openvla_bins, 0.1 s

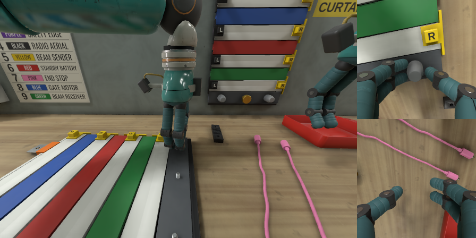R 256 13 195, 0 92 40, -4 -40 91, 40, tips 0 -30 146, 12 28 147, -12 28 147. L 3 44 290, 1 92 40, 28 -39 88, 25, tips 0 21 145, 12 -20 146, -12 -21 146. Base. Head 0 24. Camera 1056, 0 -91 -41

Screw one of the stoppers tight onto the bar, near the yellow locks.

128 128 128 128 128 128 82 128 128 128 128 128 128 128 128 128 128 128 128 127 90 111 50 128 128 128 128 128 128 128 128 128 128 128 128 128 128
